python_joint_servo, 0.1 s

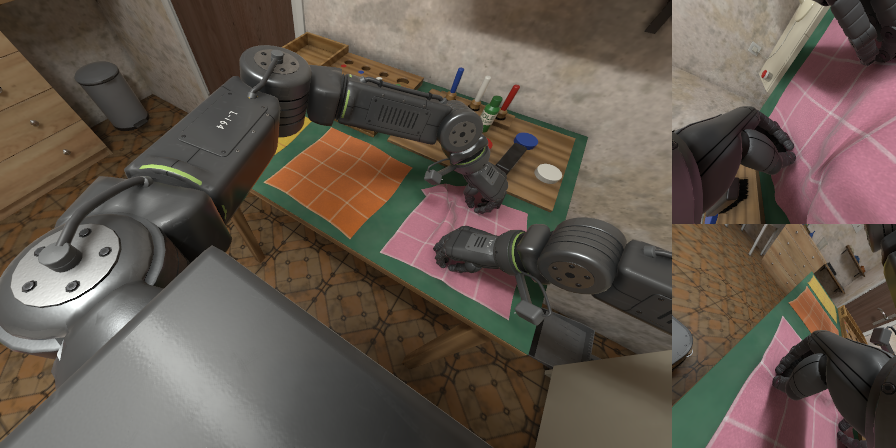R joints 86 42 -103 122 79 -39 -11, 397 -19 813, 11 2 -99, 0 100 2, 3, tips 13 33 103, 16 49 105, 3 49 105, -11 50 102, -24 52 92. L joints 87 25 -102 83 106 -39 -46, 559 -12 813, 21 -3 -98, 1 100 -3, 3, tips 13 -33 104, 18 -48 105, 4 -49 105, -11 -50 102, -23 -52 92. Torso joints 617. Base. Head 34 57. Camera 111 39 1273, 44 31 -84, 57 -82 0
right.servo_j([1.505, 0.737, -1.804, 2.130, 1.378, -0.688, -0.185])
right.gripper.move(0.003)
right.move_thumb(0.013, 0.033, 0.103)
right.move_index(0.016, 0.049, 0.105)
right.move_middle(0.003, 0.049, 0.105)
right.move_ring(-0.011, 0.050, 0.102)
right.move_little(-0.024, 0.052, 0.092)
left.servo_j([1.512, 0.443, -1.772, 1.452, 1.846, -0.678, -0.799])
left.gripper.move(0.003)
left.move_thumb(0.013, -0.033, 0.104)
left.move_index(0.018, -0.048, 0.105)
left.move_middle(0.004, -0.049, 0.105)
left.move_ring(-0.011, -0.050, 0.102)
left.move_little(-0.023, -0.052, 0.092)
torso.move(0.617)
base.move(0.000, 0.000, 0.000)
head.move(0.601, 0.999)

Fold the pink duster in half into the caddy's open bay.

right.servo_j([1.517, 0.740, -1.796, 2.137, 1.395, -0.699, -0.185])
right.gripper.move(0.011)
right.move_thumb(0.012, 0.028, 0.104)
right.move_index(0.020, 0.052, 0.106)
right.move_middle(0.003, 0.050, 0.105)
right.move_ring(-0.011, 0.051, 0.102)
right.move_little(-0.023, 0.053, 0.092)
left.servo_j([1.524, 0.444, -1.769, 1.458, 1.848, -0.688, -0.791])
left.gripper.move(0.010)
left.move_thumb(0.013, -0.028, 0.105)
left.move_index(0.018, -0.052, 0.106)
left.move_middle(0.004, -0.050, 0.105)
left.move_ring(-0.011, -0.051, 0.102)
left.move_little(-0.023, -0.053, 0.092)
